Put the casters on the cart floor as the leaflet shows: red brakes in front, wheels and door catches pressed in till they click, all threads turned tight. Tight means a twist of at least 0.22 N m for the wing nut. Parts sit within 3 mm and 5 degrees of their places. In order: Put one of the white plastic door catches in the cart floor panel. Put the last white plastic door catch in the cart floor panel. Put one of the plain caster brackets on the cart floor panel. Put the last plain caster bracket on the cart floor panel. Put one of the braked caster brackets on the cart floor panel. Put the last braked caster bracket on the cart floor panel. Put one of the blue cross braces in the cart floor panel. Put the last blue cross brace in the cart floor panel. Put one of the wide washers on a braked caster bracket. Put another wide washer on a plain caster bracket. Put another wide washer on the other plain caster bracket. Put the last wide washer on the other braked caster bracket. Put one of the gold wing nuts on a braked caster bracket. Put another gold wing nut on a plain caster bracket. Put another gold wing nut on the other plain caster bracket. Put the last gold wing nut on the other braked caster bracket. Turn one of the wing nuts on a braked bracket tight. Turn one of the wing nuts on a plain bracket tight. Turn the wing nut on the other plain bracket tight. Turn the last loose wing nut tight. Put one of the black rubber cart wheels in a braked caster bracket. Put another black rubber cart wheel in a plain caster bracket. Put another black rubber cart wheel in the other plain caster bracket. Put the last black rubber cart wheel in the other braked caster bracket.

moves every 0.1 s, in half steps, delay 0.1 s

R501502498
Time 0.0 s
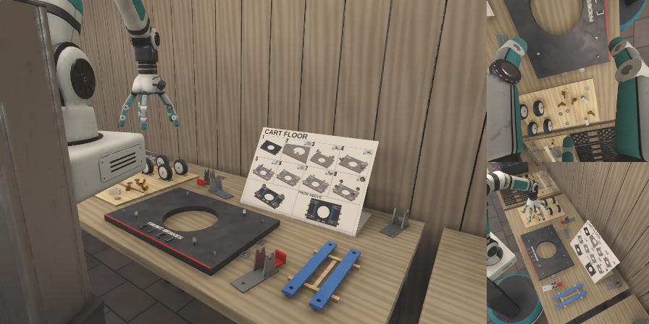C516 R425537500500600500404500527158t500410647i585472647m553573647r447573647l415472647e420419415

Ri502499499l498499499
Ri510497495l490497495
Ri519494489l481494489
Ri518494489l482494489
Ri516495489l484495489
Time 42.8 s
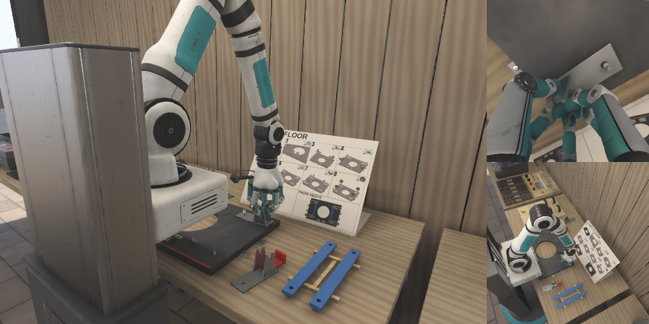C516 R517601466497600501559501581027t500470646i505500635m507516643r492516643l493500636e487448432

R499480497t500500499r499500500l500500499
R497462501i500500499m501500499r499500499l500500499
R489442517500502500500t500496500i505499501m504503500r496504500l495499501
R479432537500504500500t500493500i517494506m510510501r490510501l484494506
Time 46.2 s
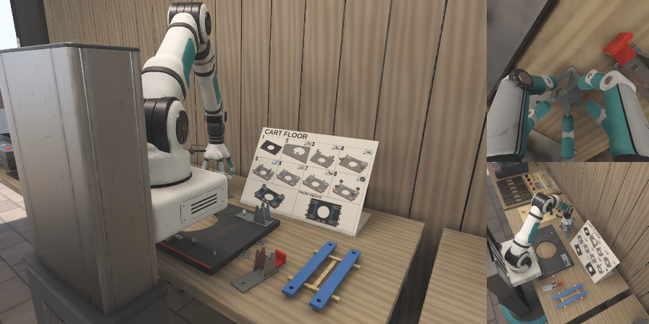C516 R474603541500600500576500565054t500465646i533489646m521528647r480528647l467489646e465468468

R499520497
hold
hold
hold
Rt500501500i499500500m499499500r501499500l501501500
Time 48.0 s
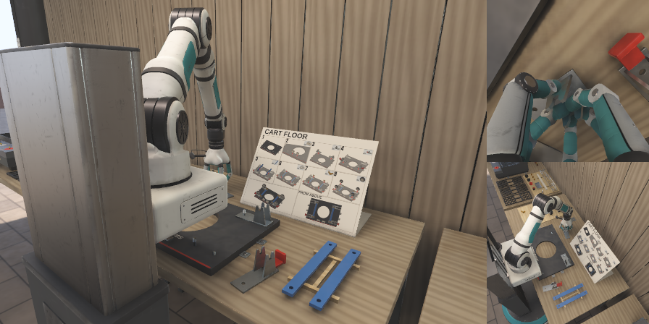C516 R474606541500600500576500565026t500472646i505500635m506516642r494516642l495500634e465471471

R499480497m493470479r507470479
R492460494
R461446484500494500500m495469479r505470479
R427442472500486500500
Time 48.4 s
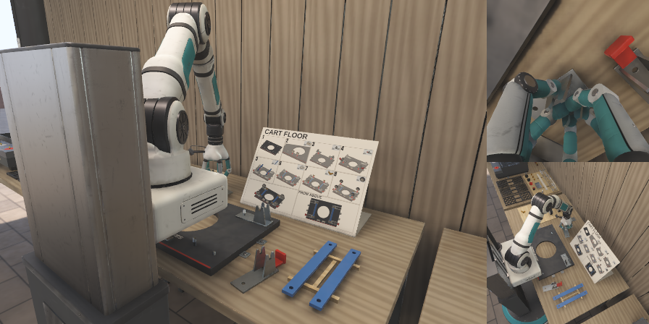C516 R473601540500600500576500565026t500471646i505500635m507516642r494516642l495500634e465468469

R402450464500480500500t500534477m496469479r503470480
R394460459500478500500m497469480r502470480
R396470459498480499500
R406478466497482501500m499469481r501469481
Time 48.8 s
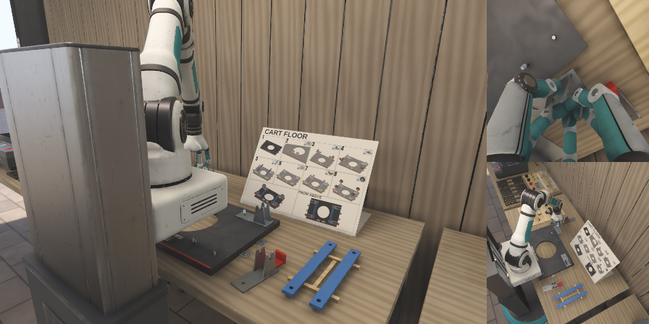C516 R451591533500600501565499576026t500471646i505500635m507515642r493516642l495500634e455459460

R436498476499488502500
R467516485t500535476m500469481r499469482
R490514494
Rm502469481r498469482
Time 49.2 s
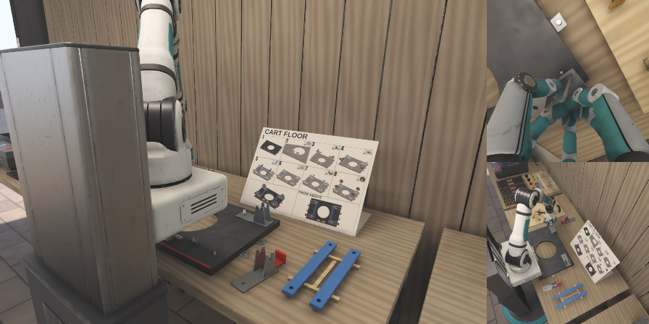C516 R439591528500600500560500580026t500471646i505500635m507515642r493515642l495500635e449456457

R501500498
Rm503469482r496469482
hold
hold
R497504492496500498500t500536475m503469482
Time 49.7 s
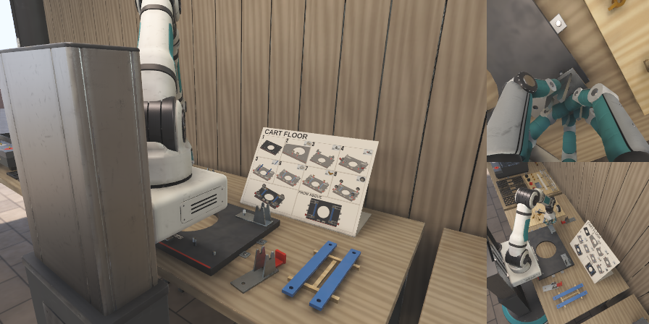C516 R439591529500600500560500580026t500471646i505500635m508515642r493515642l495499635e449457457

R493508486495502496500
R491512485495502496500
R493516486494500498500
R497518492496500498500
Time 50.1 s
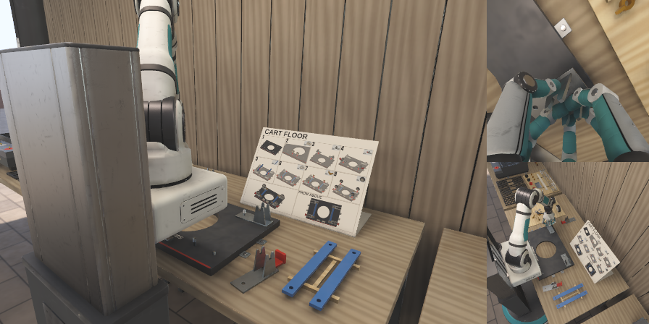C516 R437593526502600497561501579026t500471646i505500635m508515642r493515642l495499635e448458458

R500520496
R502522496
R503522499
R503520499
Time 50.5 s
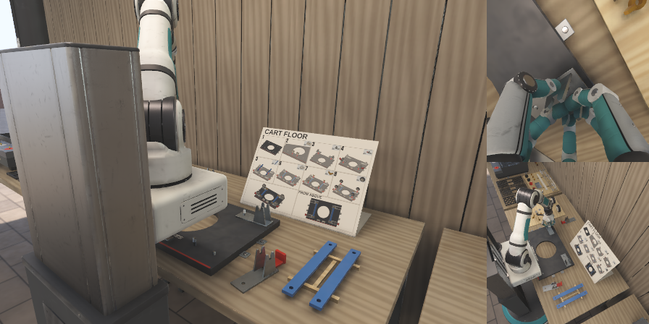C516 R437598526503600496561502579026t500471646i505500635m508515642r493515642l495499635e447460460

R501518498t500537474
R501512498
hold
hold
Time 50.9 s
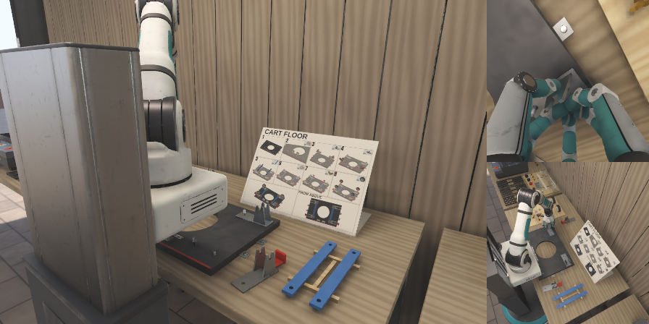C516 R437601526503600496561502579026t500471646i505500635m508515642r493515642l495499635e446462463

Rt500529482i488503490m501476487r498476487l512503491
R501498498t500511495i496501497m499493497r501493497l504501497
R501496498t500499500i500500501m501500500r499500500l500500501
R501492498i501500500m501500500r499500500l499500500
R502476496t500499500m501500500r499500500
R502456501500496500500m501500500l500500499
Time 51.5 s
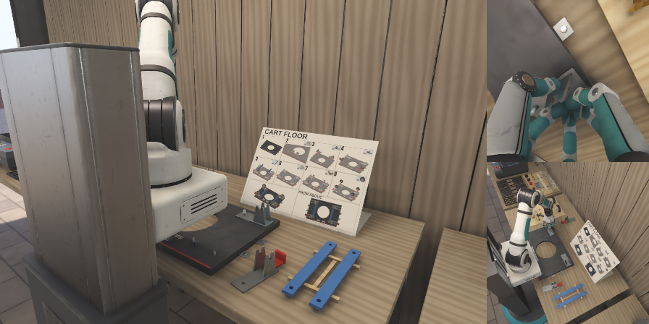C516 R437601526503600496561502579030t500468646i507499636m508517643r493517643l493499636e446462462

R513438521499480502500t500498499i502500499m502501499r498501499l498499499
R528432542501458503500t500494500i512496504m507508501r492507501l489496504
R540454562500436504500t500493500i519493508m509510502r490510502l481493508
R545480575500418504500t500496501i520492509m509509503r491509503l480493509
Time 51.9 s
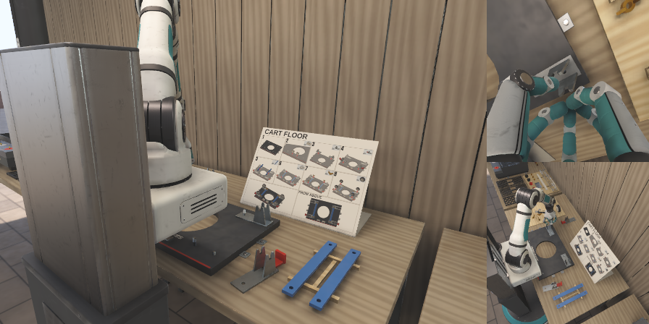C516 R440588530502600496547502588034t500466646i510498636m511518643r490518643l491498636e449457458

R548496578501412503500t500500501i515494507r494506503l484494507
R548500574501410503500t500503500i509496504m504503502l490497504
R548504574503408503500t500503500i505498502r498502501l494498502
R548506578503406503500i503499501
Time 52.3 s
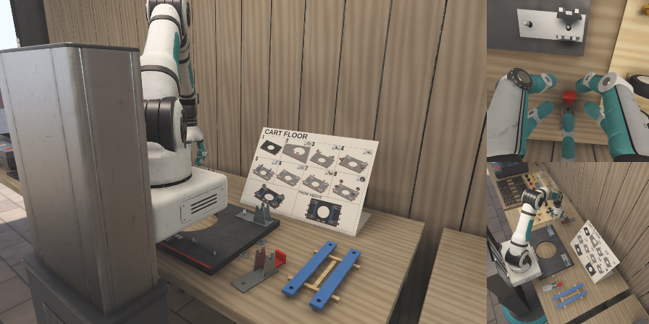C516 R450586547501600497485503599053t500463647i530490646m519527646r481527646l470490645e453464466

R549508581504410502500
R549514581504416502500r499500500
R537526556502442501500
R516534524502476501500
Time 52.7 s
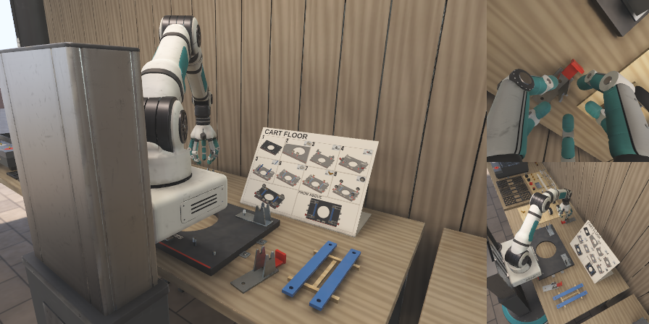C516 R461587565500600499426501568053t500465647i532489647m520528647r480528647l467490646e458477476

R503526503503494499500
hold
Ri501500500
hold
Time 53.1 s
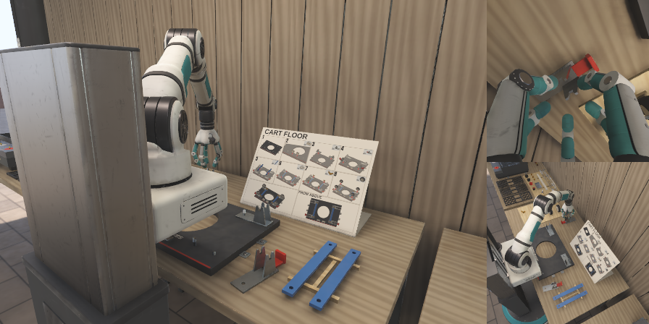C516 R463593568500600500419500559053t500465647i532489647m520528647r479528647l467490646e459482479

hold
R501514498
R502530496502502501500
R502544496
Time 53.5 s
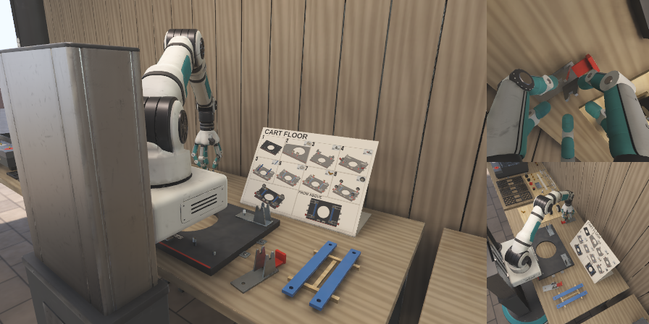C516 R463595568500600500419500559053t500465647i533489647m520528647r479528647l467490646e459483479

R502548496
R501546498
R501538498
R501522498
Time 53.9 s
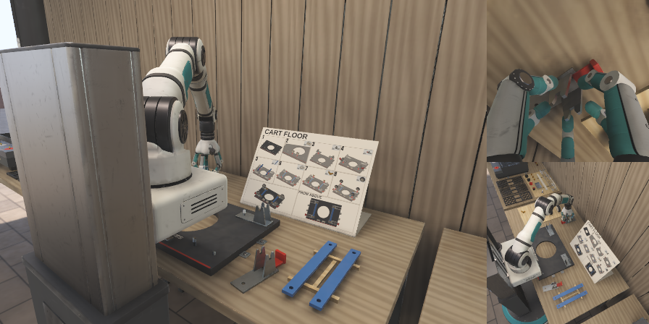C516 R463604568500600500420500560053t500465647i533489647m520528647r479528647l467490646e460487481

R499508497
hold
R502500496
hold
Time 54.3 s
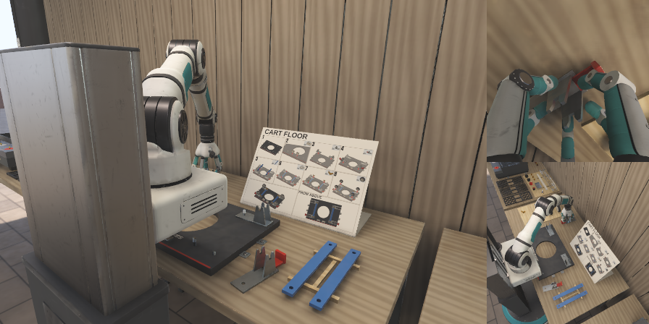C516 R462606568500600500420500560053t500465647i533489647m520528647r479528647l467490646e459489482

hold
Rt500503500i497501500m498498500r502498500l502500500
Rt500506500i494502500m496495500r504495500l505501500
Rt500509500i491503500m494492500r506492500l508502500
Rt500511500i489503500m494491500r507491500l510503500
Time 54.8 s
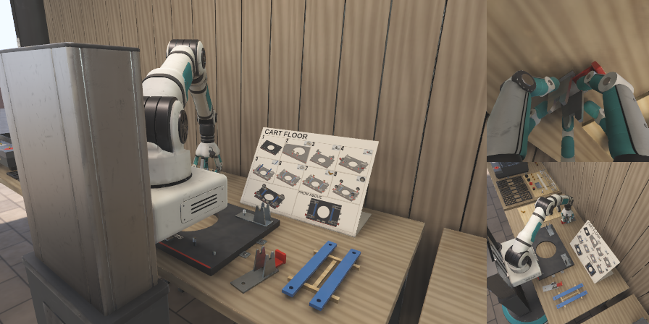C516 R463606568500600500420500560046t500469647i530490647m518525647r482525647l470490646e460489482

Rt500506498i491503497m495493497r505493497l508503498
Rt500516491i479507487m487482487r513482487l521507488
Rt500527482i468510474m479470473r521470473l532511475
Rt500532478i469510473m479468470r521468470l532510473
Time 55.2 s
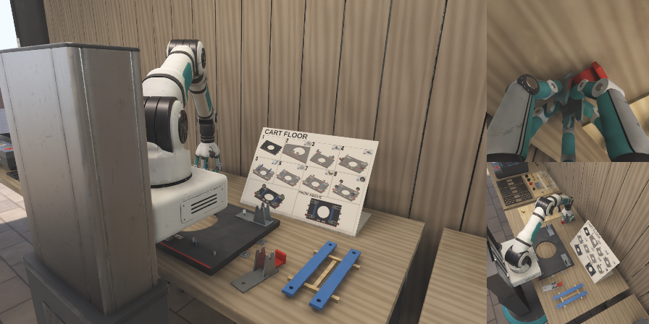C516 R463606568500600500420500560031t500473646i513496640m511518644r489518644l486495640e460489482

Rt500536476i480506484m483470475r516470475l520506484
Rt500536476i484504489m487471478r512471478l517503488
Rt500535477m489470478r511470478
Ri483503487m490470477r510470477
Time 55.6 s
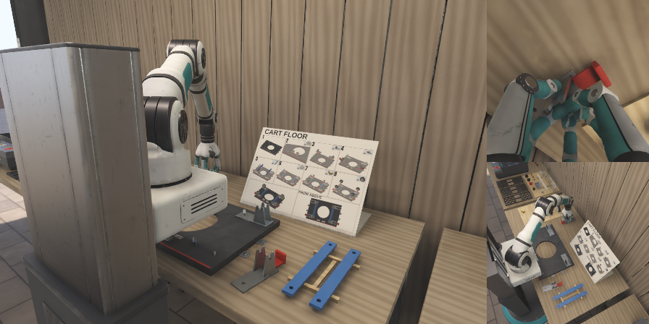C516 R463606568500600500420500560026t500472647i504501634m506516642r494516642l494500635e460489482

hold
R501492498m491469477r509469477l517503486
R500474496t500536476m492468476r508469477
R502454479500504500500i483504486r507468477
R508444443500512500500m493468477r506468477
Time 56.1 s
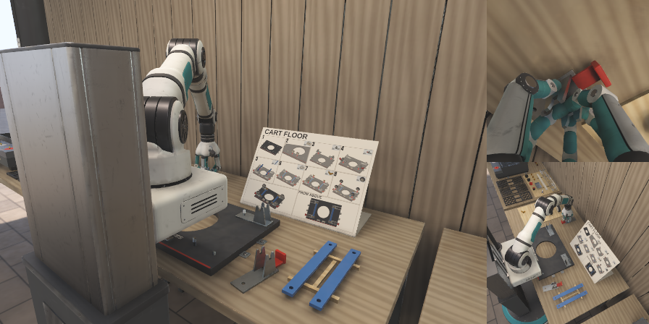C516 R463604568500600500420500560026t500472647i504500635m506516643r494516643l494500635e460487481

R514446408500518500500
R512456386500524500500m495468478r505468478
R502466378500528500500
R488470376498528499500t500537475m497467478r503468478l518503485
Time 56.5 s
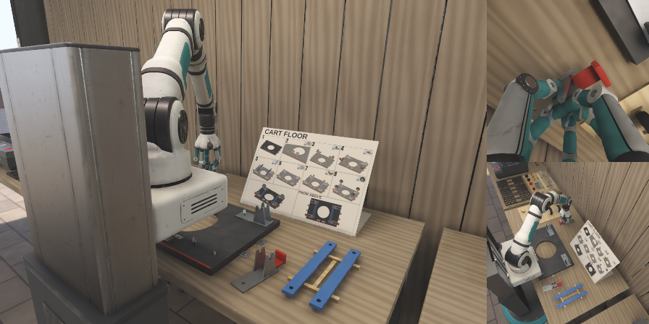C516 R465593551500600501428499569026t500472647i504500635m506516643r493516643l494500636e460469469

R476472380497528501500
R466476389497524501500m498467479r502467479
R463484405498518499500
R473496433498512499500t500537474m500467479r500467479
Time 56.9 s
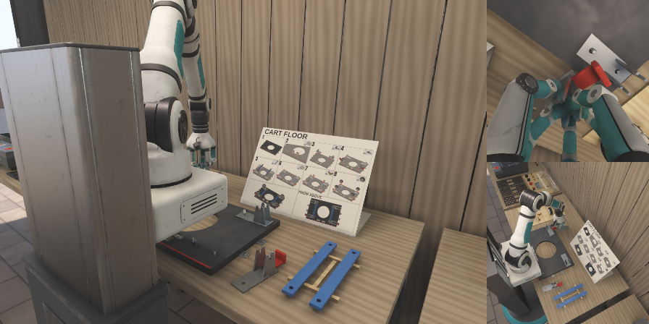C516 R460587525500600501444499583026t500472647i504500635m507516643r493516643l494500636e458453453

R485504462
R493504484499504502500m501467479r499467480
R499500497500502500500m502467480r498467480
hold
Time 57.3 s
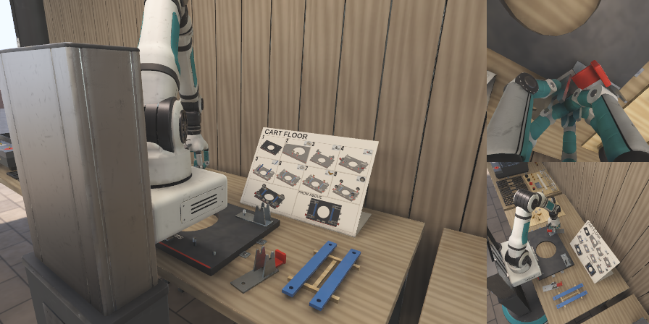C516 R456587515500600501449499586026t500471647i504500635m507515643r493515643l494500636e456449447

R501500498
B498500500
B489502500
B476504500
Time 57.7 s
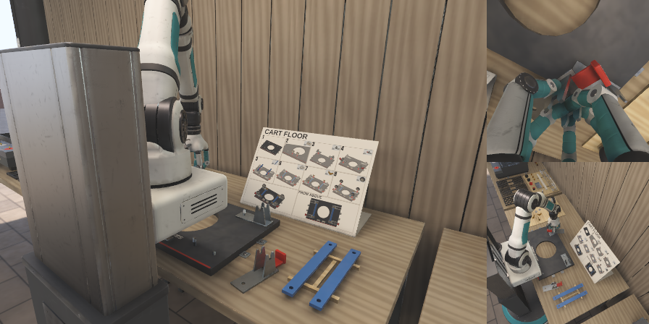C516 R456587515500600500449500586026t500471647i504500635m507515643r492515643l494500636e456449447

R497498497500500500500t500538473m502467480 B463506500
B452508500
R499500497 B445510500
B441510500
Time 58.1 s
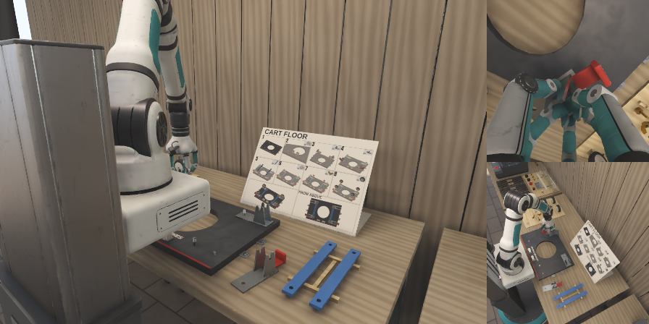C516 R445587505500600500449500586026t500471647i504500635m507515643r492515643l494500636e445449437

R501500498 B441510501
B445509501
B453508500
Rt500539472r497468481 B463506500
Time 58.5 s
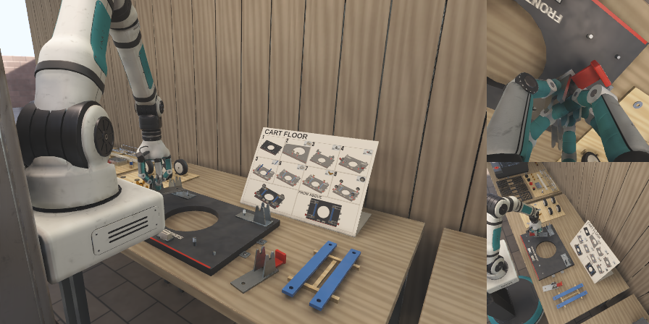C516 R426587487500600500449500586026t500471647i504500635m507515643r492515643l494500636e426449419

B476504500
B489502500
hold
hold
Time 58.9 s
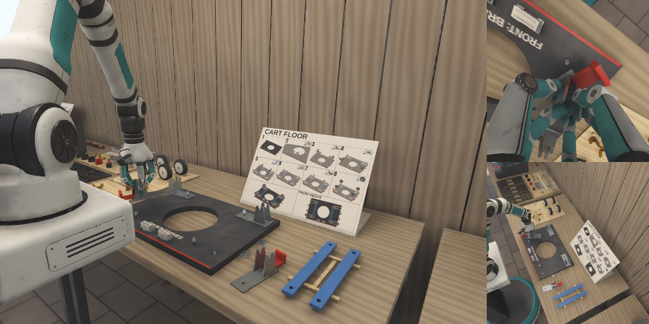C516 R417587479500600500449500586026t500471647i504500635m507515643r492515643l494500636e418449411

hold
hold
R483500499500534500500
R466500499500568500500t500539471m503467481
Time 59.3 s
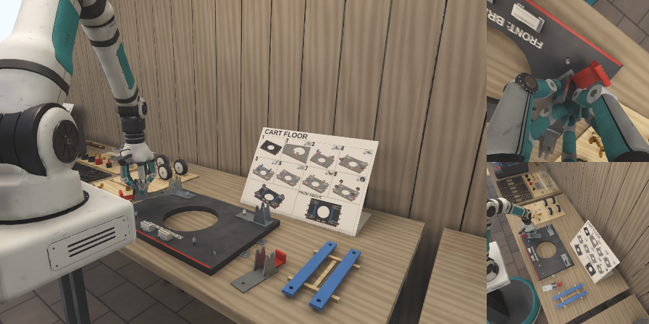C516 R418587479500600500449500586026t500471647i504500635m507515643r492515643l494500636e418449411

R459500500500586500500
R463502500500592500500
R463506500500594500500
R465508501502590501500
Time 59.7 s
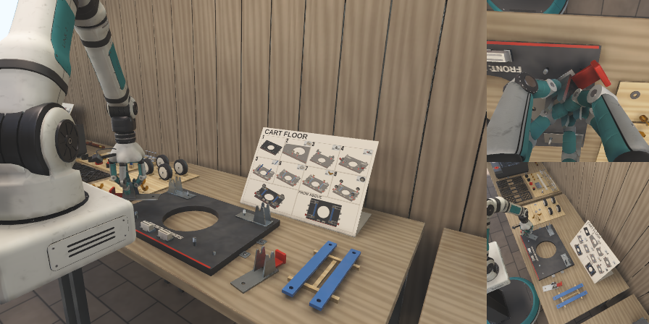C516 R410588480500600500506500600026t500471646i504500635m507515643r492515643l494500636e415450412

R472518499502572501500
R481526499500550500500
R490520498500526500500
hold
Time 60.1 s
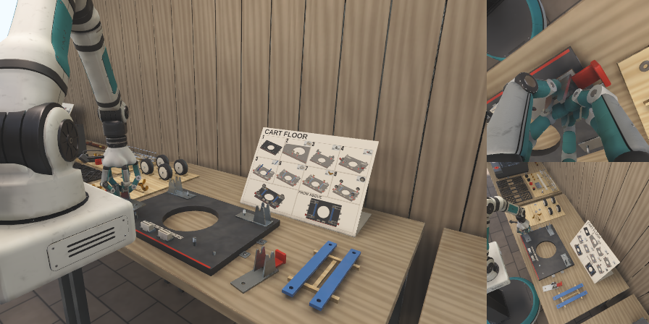C516 R403591480501600500557500582026t500471646i504500635m507515643r492515643l494500636e412452414

hold
hold
R505506504497500501500
R508514507497500503500
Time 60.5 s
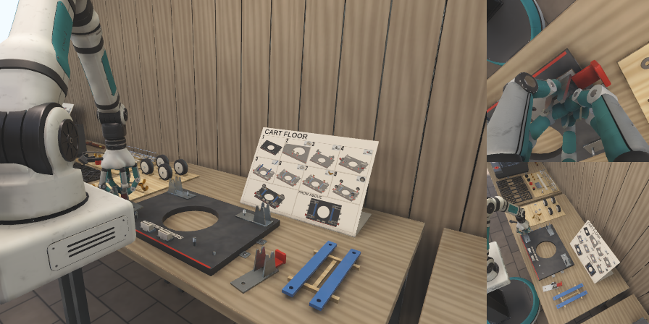C516 R403592480501600500560500580026t500471646i504500635m507515643r492515643l494500636e412452415

R506520507
R504522502
R501522498
R501522498
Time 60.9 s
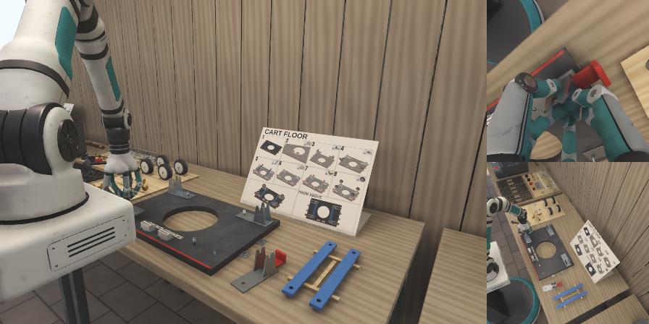C516 R404597482499600499560501580026t500471646i504500635m507515643r492515643l494500636e412455419

R501520498
R501518498
R501512498
hold
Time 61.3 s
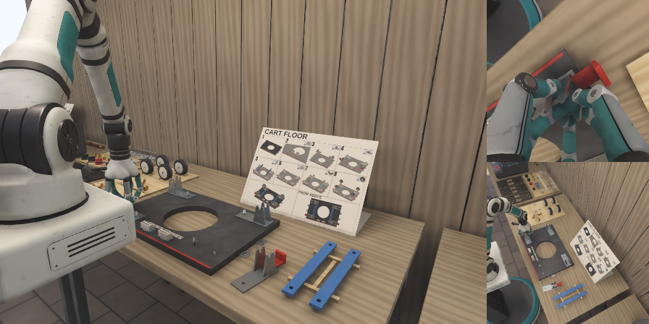C516 R404601482499600499560501580026t500471646i504500635m507515643r492515643l494500636e412457422

hold
Rt500532480i487503489m501474486r500475486l514503489
R501498498t500512495i495501497m499493497r501493497l505501497
R501496498t500499500i500500501m501500500r499500500l500500501
R501492498i501500500m501500500r499500500l499500500
R501482498m501500499r499500499l500500499
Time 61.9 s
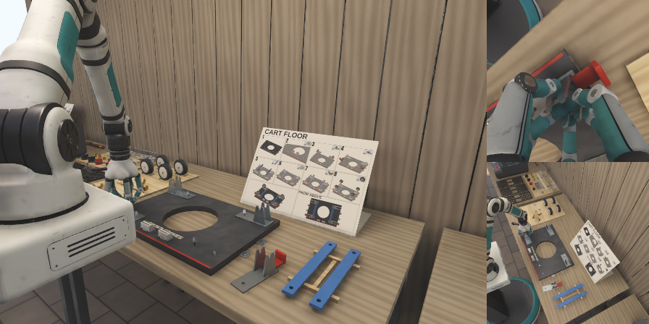C516 R404601482499600499560501580028t500470647i505500636m507517644r493517644l493500637e412457422

R503466497500498500500t500500499i500500499l500500499
R516444487500494500500t500498499i502499499m502501499r498501499l498499499
R536428476500490500500t500493500i512496504m508507501r492507501l488496504
R568444454500480500500t500492500i520493508m511511503r489511503l482493507
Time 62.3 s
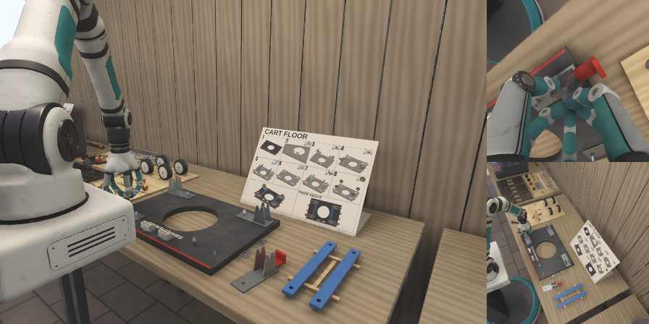C516 R405594481499600499558501581031t500468646i507499636m509518643r491518643l492499637e413453416

R598474434498470499500t500496500i521492509m509509503r491509503l481493508
R610494426500464500500t500501500i516494506m506505502l485494506
R613500425500462500500i510496503m503502501r497502501
R613502423500460500500t500503501i505498502l495498502
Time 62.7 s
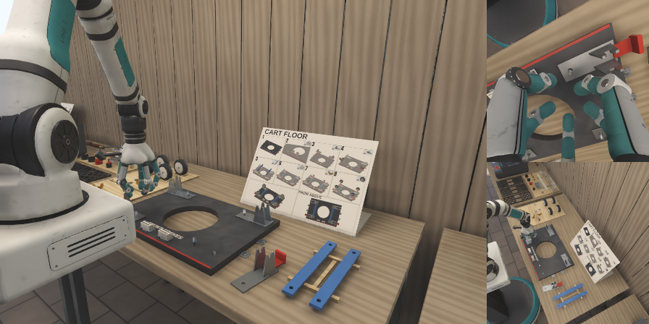C516 R424585469499600499541501591053t500462646i527492644m519527646r481527646l473492644e421445404

R613504423500456500500t500502500i503499501l497499501
R613504425499454497500t500501500i502499501l498499501
R613504425499454497500
R613504425499454497500
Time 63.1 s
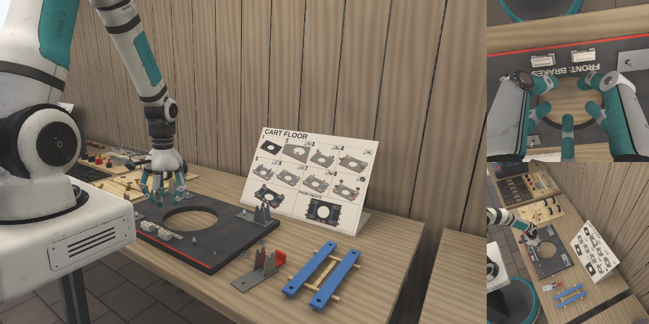C516 R448585453499600500509500600053t500465647i532490646m520528646r480528646l468490646e429442395

R613504425501454498500
R613504423501454498500
R613504423499454497500
R613504425499456497500
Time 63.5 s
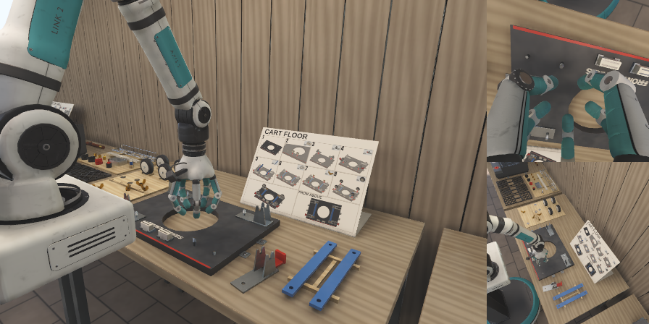C516 R473586437499600501475499597053t500465647i533489646m520528646r480528646l467489647e436441388

R613504425499458497500
R615506426499460497500
R611510429499464497500
R597518436499472497500
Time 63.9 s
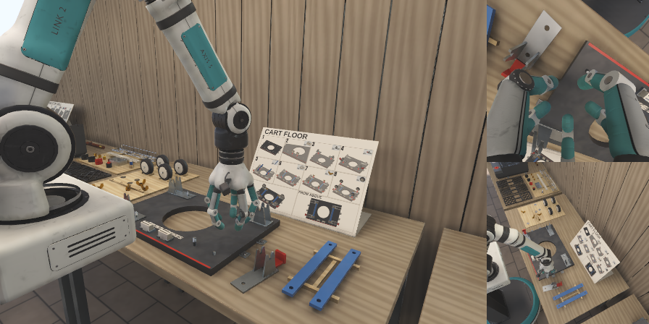C516 R497586420499600501446499584053t500465647i533489646m520528646r480528646l467489647e446443384

R575528449499478497500
R543530470
R515528491498496499500
hold
